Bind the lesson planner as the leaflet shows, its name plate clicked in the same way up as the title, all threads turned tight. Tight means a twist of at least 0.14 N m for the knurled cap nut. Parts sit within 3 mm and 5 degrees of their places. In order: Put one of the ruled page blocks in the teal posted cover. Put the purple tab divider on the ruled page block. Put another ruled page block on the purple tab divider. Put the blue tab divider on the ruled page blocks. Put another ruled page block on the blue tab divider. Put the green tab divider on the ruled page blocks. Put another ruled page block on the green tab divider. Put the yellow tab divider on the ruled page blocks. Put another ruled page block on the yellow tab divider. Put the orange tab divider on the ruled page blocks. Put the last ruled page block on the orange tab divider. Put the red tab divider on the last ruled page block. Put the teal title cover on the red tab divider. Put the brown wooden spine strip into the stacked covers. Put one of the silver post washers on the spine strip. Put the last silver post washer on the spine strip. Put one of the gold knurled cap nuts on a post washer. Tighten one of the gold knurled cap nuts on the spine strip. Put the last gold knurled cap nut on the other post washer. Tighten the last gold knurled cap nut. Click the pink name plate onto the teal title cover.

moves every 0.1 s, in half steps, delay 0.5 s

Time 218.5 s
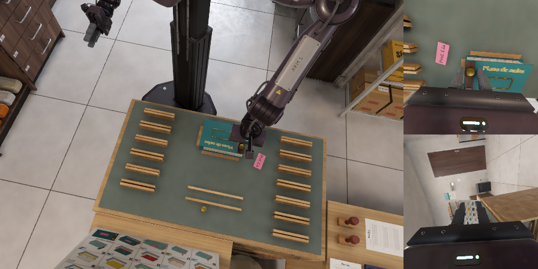C566 R407706435472514405509599512026e435643557 L552730343500600500400500501030e586610386

hold
hold
hold
hold
hold
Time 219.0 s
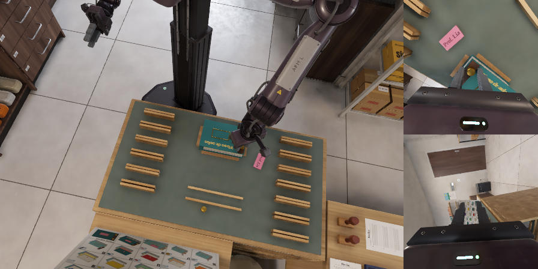C566 R407706435472514405509599512026e435643557 L553730343500600500407500463030e586610387

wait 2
L500498502500508500500
L500498502500546500500e500498500
L500498502500586500500
L500498502500604500500
L500498502500608500500e497490492
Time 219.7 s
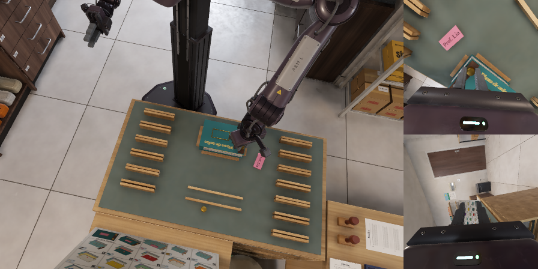C566 R407706435472514405509599512026e435643557 L552730343500600500407500463018e586610387

L498498502500608500500
L498498502500608500500
L498498502500608500500
L498498502500608500500e498494496
L498498502500608500500
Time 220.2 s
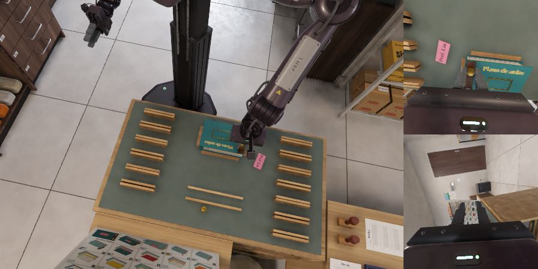C566 R407706435472514405509599512026e435643557 L553730343500600500407500536018e585608385

L498498504500608500500
L498498504500608500500
L498498504500608500500e496496494
L498498504500606500500
L498498504500608500500
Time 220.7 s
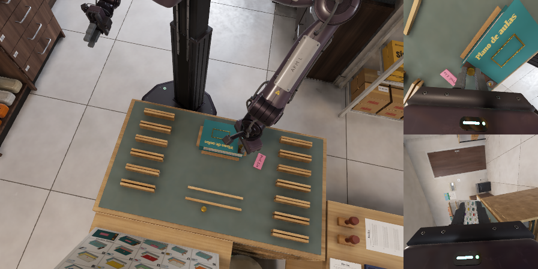C566 R407706435472514405509599512026e435643557 L553730343500600500483500598018e584606383

L498498504500608500500
L498498504500608500500e500496500
L498498504500608500500
L500498506500608500500
L500498506500608500500
